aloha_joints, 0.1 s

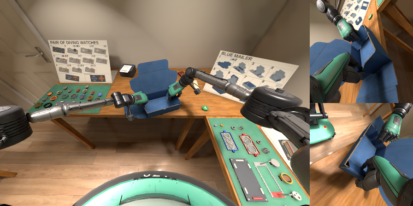R joints 69 25 -81 52 99 -62 -92, 586 -137 930, 29 -15 -95, -25 94 -22, 21, tips 15 25 125, 15 77 125, 6 44 74, -10 40 66, -22 39 60. L joints 62 44 -91 93 43 -20 0, 533 77 924, 42 0 -91, -41 89 -19, 0, tips 15 -42 124, 17 -53 125, 6 -45 63, -10 -43 56, -22 -42 51. Torso joints 392. Base. Head 0 48. Camera 83 0 1449, 66 0 -75, 0 -100 0
[1.080, 0.771, -1.586, 1.621, 0.758, -0.351, 0.005, 0.00, 0.015, -0.042, 0.124, 0.017, -0.053, 0.125, 0.006, -0.045, 0.063, -0.010, -0.043, 0.056, -0.022, -0.042, 0.051, 1.206, 0.444, -1.418, 0.908, 1.731, -1.088, -1.614, 0.22, 0.015, 0.025, 0.125, 0.015, 0.077, 0.125, 0.006, 0.044, 0.074, -0.010, 0.040, 0.066, -0.022, 0.039, 0.060, 0.392, 0.000, 0.000, 0.000, 0.001, 0.838]

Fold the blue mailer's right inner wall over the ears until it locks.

[1.088, 0.768, -1.598, 1.611, 0.778, -0.346, -0.005, 0.00, 0.024, -0.066, 0.113, 0.024, -0.024, 0.108, 0.006, -0.045, 0.063, -0.010, -0.043, 0.056, -0.022, -0.042, 0.050, 1.212, 0.435, -1.443, 0.914, 1.689, -1.074, -1.583, 0.17, 0.015, 0.029, 0.125, 0.015, 0.078, 0.126, 0.006, 0.044, 0.074, -0.010, 0.040, 0.066, -0.021, 0.039, 0.060, 0.392, 0.000, 0.000, 0.000, 0.001, 0.837]
